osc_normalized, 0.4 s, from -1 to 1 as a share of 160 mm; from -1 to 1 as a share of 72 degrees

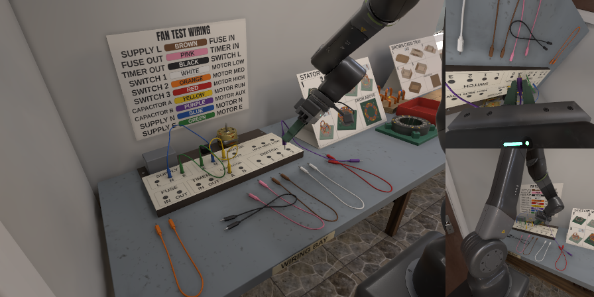R 526 -23 985, 27 60 -75, -48 76 44, 11. Base. Camera 30 431 1335, 78 -38 -49, -48 -88 -9

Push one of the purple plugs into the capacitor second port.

[0.489, 0.397, -0.172, -0.122, -0.308, 0.096, 1.00, 0.000, 0.000, 0.000]
